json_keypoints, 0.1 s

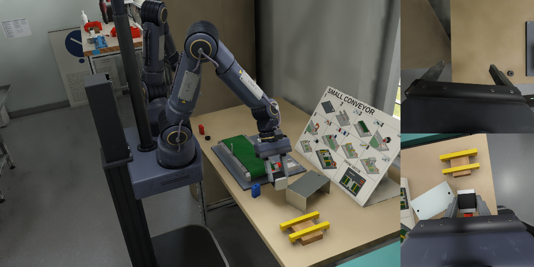R 331 -441 127, -3 -43 -90, -100 8 0, 42. L 308 338 176, 47 -5 -88, -9 -100 0, 110. Base. Camera -131 -1217 789, 23 85 -47, 94 -32 -11
{"right": {"points": [334.8, -389.3, 235.2, 361.8, -443.7, 127.2, 300.3, -438.8, 127.0]}, "left": {"points": [252.2, 343.4, 281.6, 302.4, 273.1, 175.9, 314.3, 402.6, 175.5]}, "base": [0.0, 0.0, 0.000]}

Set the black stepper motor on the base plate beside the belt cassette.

{"right": {"points": [338.4, -379.0, 255.1, 368.9, -427.2, 146.4, 317.4, -431.7, 146.3]}, "left": {"points": [251.9, 343.3, 281.7, 302.2, 272.9, 176.1, 314.1, 402.4, 175.5]}, "base": [0.1, 0.1, 0.000]}
